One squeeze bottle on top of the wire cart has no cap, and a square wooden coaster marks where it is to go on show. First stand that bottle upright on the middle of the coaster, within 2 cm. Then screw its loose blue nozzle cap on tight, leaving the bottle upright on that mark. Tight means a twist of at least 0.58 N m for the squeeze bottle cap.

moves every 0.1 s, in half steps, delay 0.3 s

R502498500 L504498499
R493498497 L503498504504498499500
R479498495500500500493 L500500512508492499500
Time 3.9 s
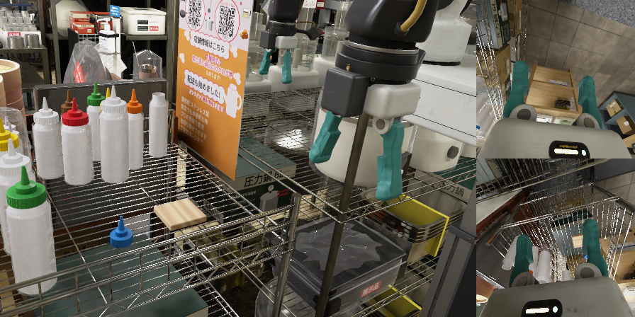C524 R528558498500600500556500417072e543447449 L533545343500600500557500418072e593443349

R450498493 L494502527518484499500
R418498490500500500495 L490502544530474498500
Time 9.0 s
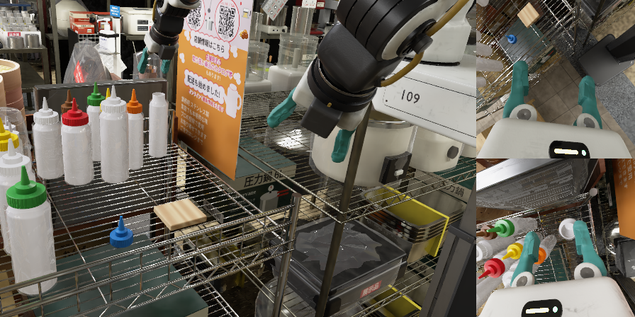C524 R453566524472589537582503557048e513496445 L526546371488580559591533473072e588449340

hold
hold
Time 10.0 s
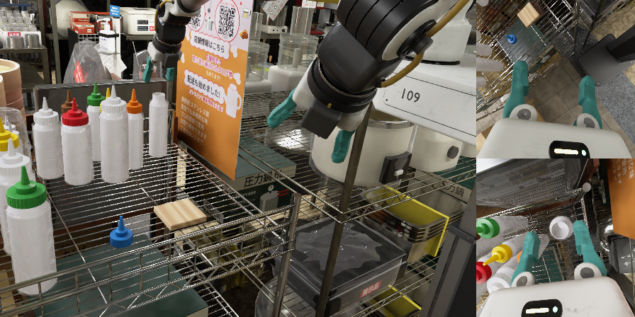C524 R455573525475590536583500556048e514499447 L526546371488580559591533473072e587448340

R504520497
R504508499
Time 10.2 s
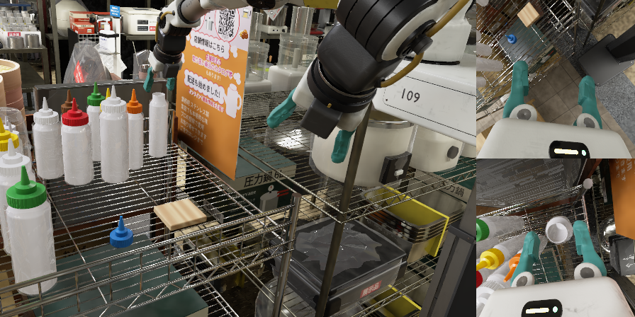C524 R455579525476590536583500556048e514503448 L526546371488580559591533473072e587448340

hold
hold
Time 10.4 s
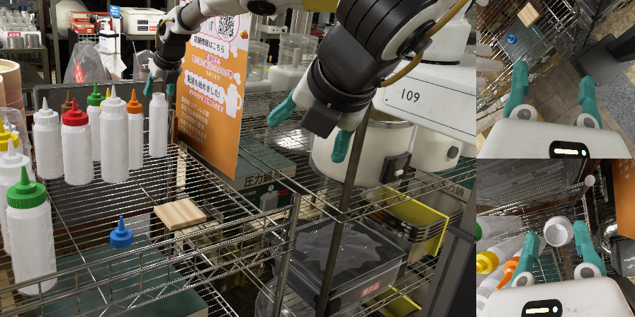C524 R455582525476590536583500556048e514505449 L526546371488580559591533473072e587448340

R504498497498500500474
hold
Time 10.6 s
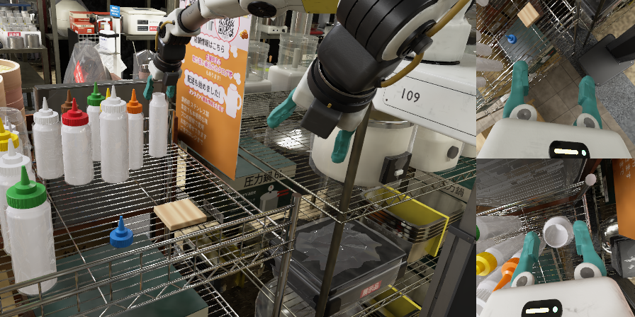C524 R456583525476590536583500556048e515506449 L526546371488580559591533473072e587448340

hold
R504496499
hold
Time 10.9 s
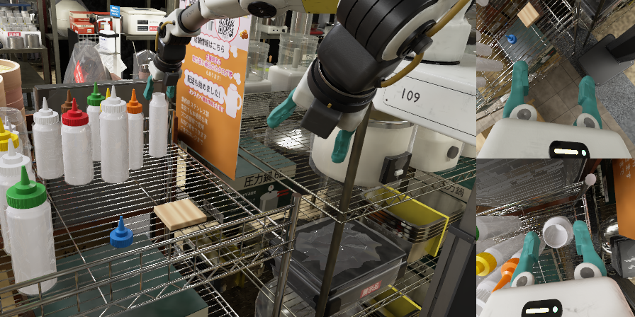C524 R456583525475590536583500556048e515506450 L526546371488580559591533473072e587448340

hold
hold
hold
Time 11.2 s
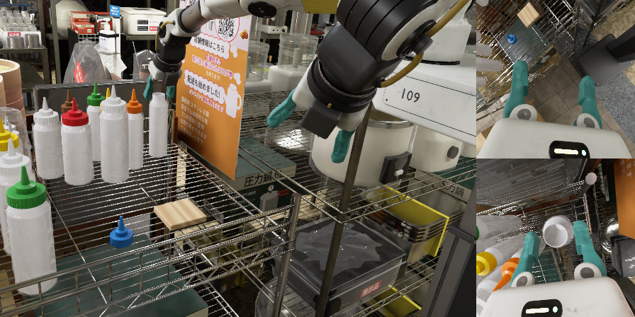C524 R456583525475590536583500556048e515506450 L526546371488580559591533473072e587448340

R504496499
R504488499 L503498504504498499500
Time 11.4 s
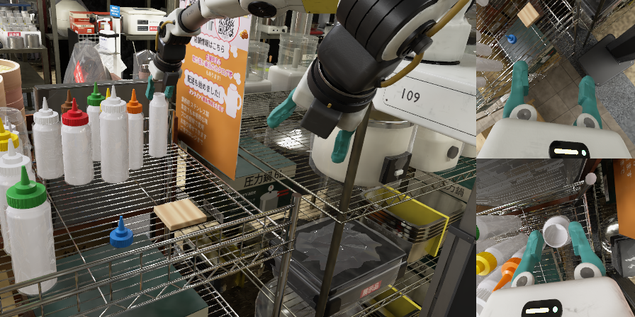C524 R456583525476590536583500556031e515506450 L526546371488580559591533473072e587448340

R504476497502498500500 L500498512508494499500
R506460489502492500500 L497498523516486498500
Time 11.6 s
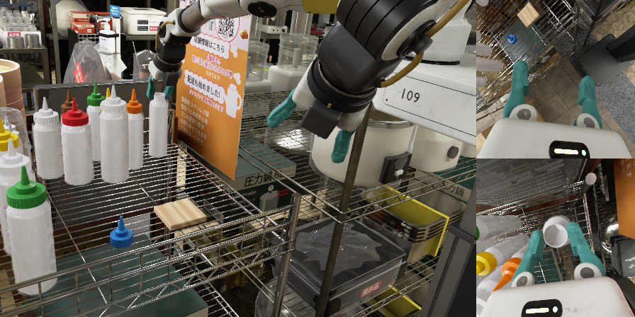C524 R456583525476590536583500556031e515506450 L526546371488580559591533473072e587448340

R508450475500484500500 L494498531522480499500
R517456449498474500500 L491498536526476498500
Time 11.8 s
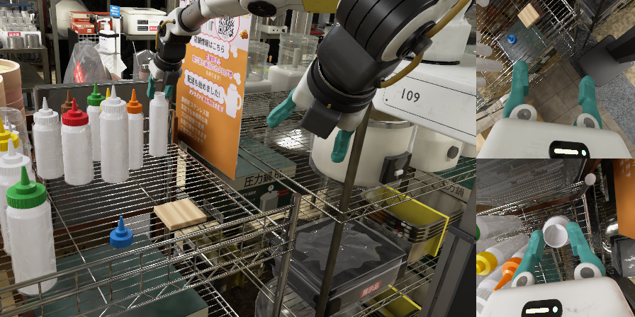C524 R456582525476590536583500556031e515506450 L526546372488579560591533475072e587449339

R525468424500466500500 L490500542530474498500
R532484402500462500500 L490500544532474497500
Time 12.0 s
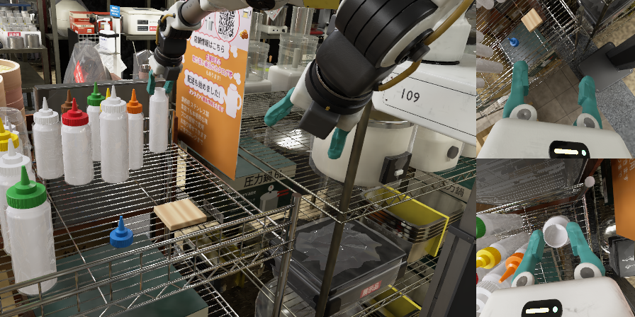C524 R456577523474590535580500560031e513500446 L525546376484574565593534484072e587450338

R536494390500462498500 L492498542532472497500
R540500383498462498500 L490498542530472500500
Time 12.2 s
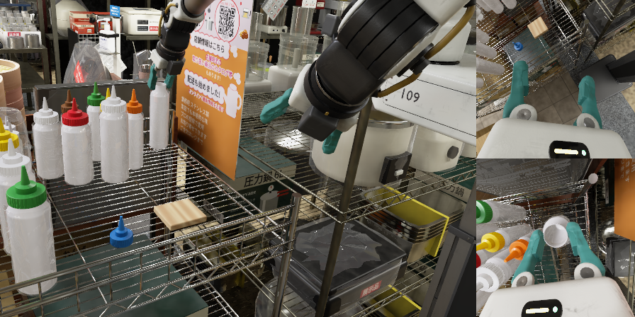C524 R457574518471590533575500566031e513496444 L524546379481570569594534492072e586450337

R540500383498460498500e524424472 L490498542530472500500
R540500385498460498500 L490498542530474498500
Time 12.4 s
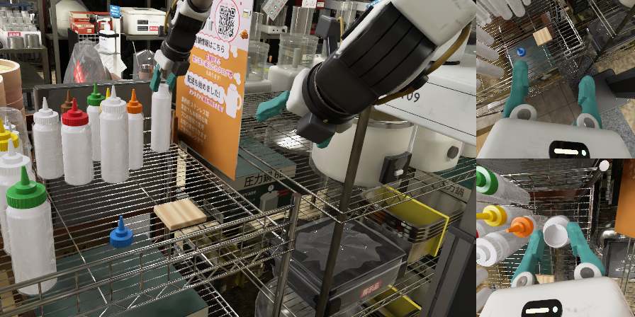C524 R461573506466590528564500577031e513483436 L522547384474561575594533506072e584454333

R538498385498460500500 L492496542532474497500
R540498383498460500500 L490496542532474497500
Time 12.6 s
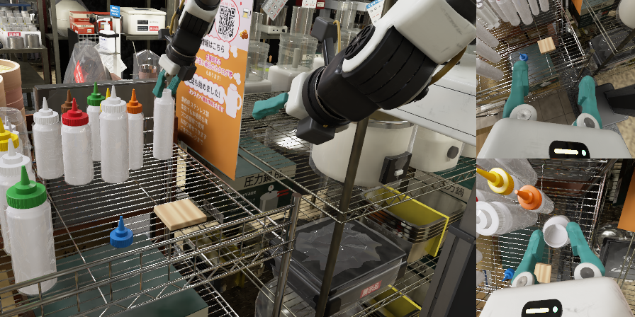C524 R465573495463590524553500585031e516475432 L521547388467553578593531518072e583457330

R538500385500460500500 L490498540530472498500e479542481
R538500383500460498500 L490498540530472498500
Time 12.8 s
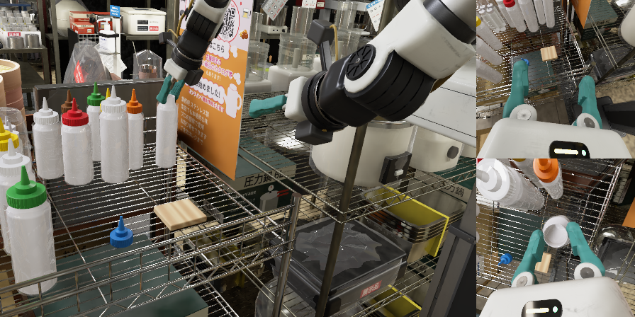C524 R468573484460590518541500591031e519469430 L520547392461546580592527529072e581460327

R538500385500460498500 L492498540530472498500
R538500389498462500500 L490498540530472500500
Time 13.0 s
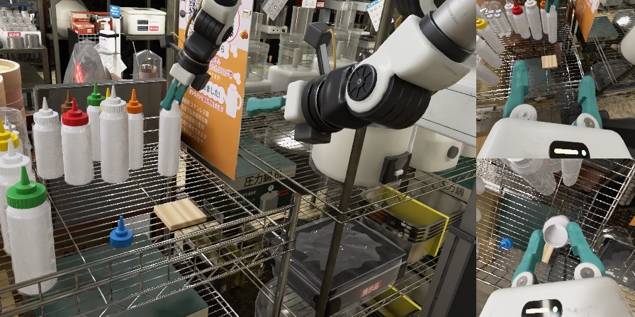C524 R471573475458590514532500595031e520466428 L519546395456540581590524537072e581462325

R538500397498462500500 L490500540530472500500
R527498421498468500500 L491500538530474498500e472556502
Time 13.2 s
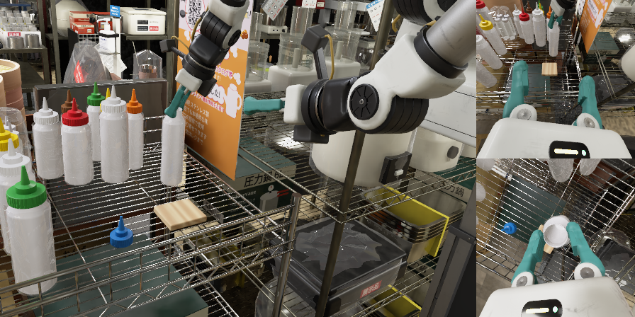C524 R474573464457590509519500598031e522463423 L517546399449533580586519547072e578466324

R519498447500476500500 L491500534528476498500e478562489
R510498474500486500500 L494498525520482499500e484554490
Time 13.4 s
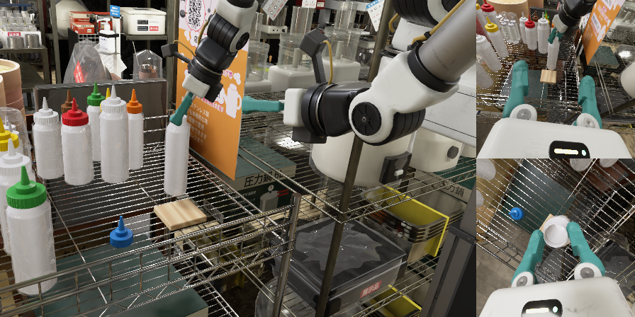C524 R478573454456590503507500600031e524461418 L516546403442525578582513556072e576470324

L498498516514488500500e491540491
R504498497 L503498508e495522497
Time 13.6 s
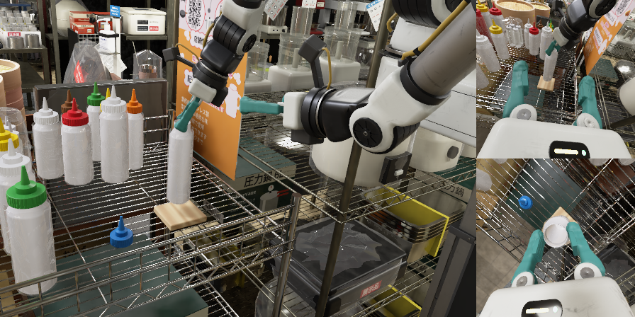C524 R480573447456590498496500600031e526460414 L515547407436518575577506564072e573475325

L503500504502496500500e499512494
L502498500e500504498
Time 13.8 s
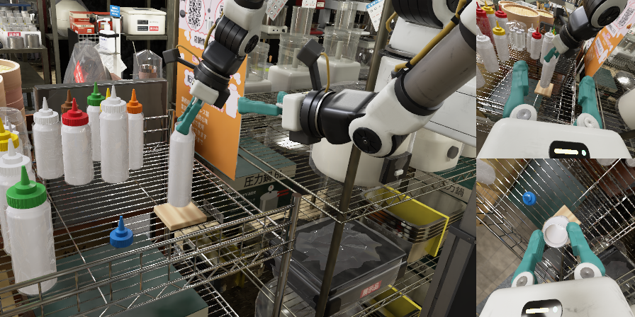C524 R480573444457590497492500600031e527459413 L514547409432514572573502568072e572481323

hold
hold
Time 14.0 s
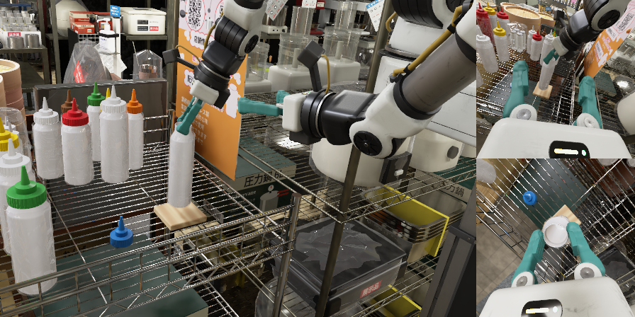C524 R480574444457590496492500600031e526459413 L514547410431512571572500570072e571484323

hold
R504508501 L504498499
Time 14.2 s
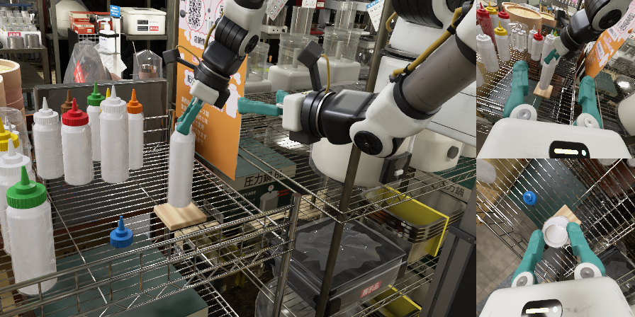C524 R480574444457590496492500600031e526459413 L514547410430513571571500570072e571484323

R505516503
R505524505
R503524506
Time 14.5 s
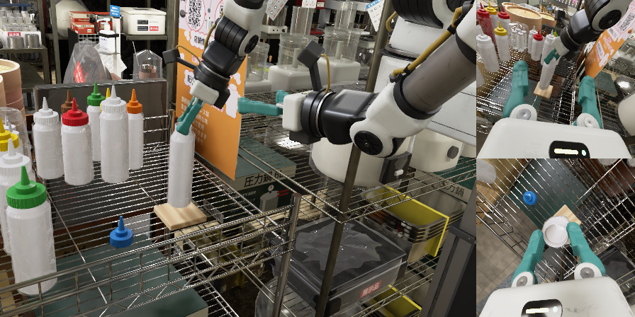C524 R481574444457590496492500600031e526460413 L514547410430513571571500570072e571484323

R505520503
R504512501500500500526
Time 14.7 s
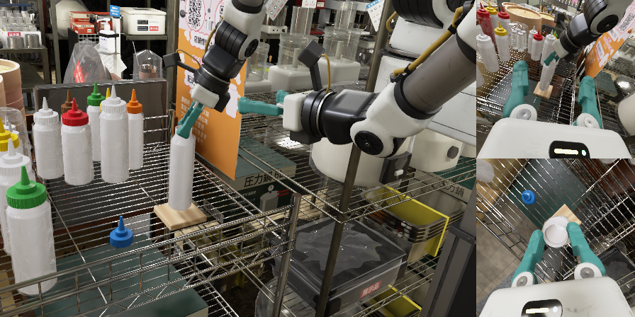C524 R481577445457590496492500600031e524462413 L514547410430513571571500570072e571484323

hold
hold
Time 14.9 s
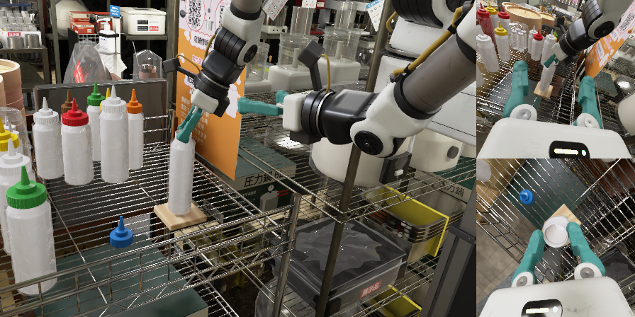C524 R481579445457590496492500600031e523465412 L514547410430513571571500570072e571484323

hold
hold
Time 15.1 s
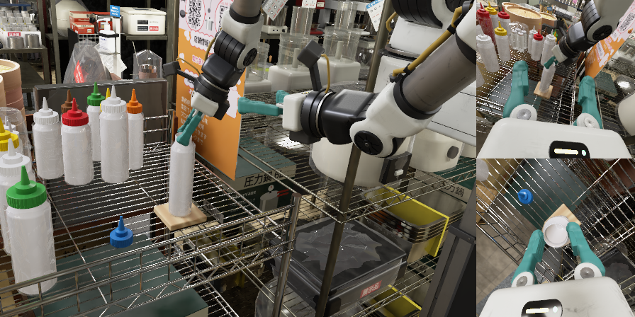C524 R481580446457590496492500600031e523465412 L514547410430513571571500570072e571484323

hold
R504496499
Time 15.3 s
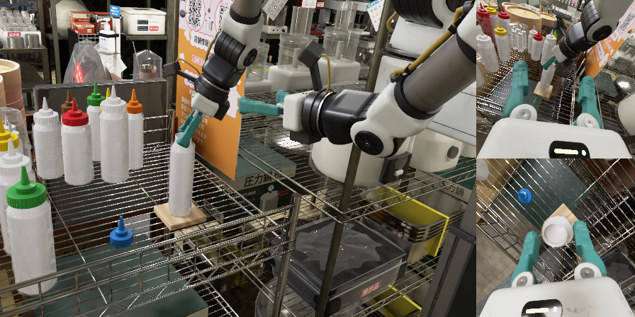C524 R481580445457590496492500600056e523465412 L514547410430513571571500570072e571484323

R504486499
R502474498
R497456492501498494500
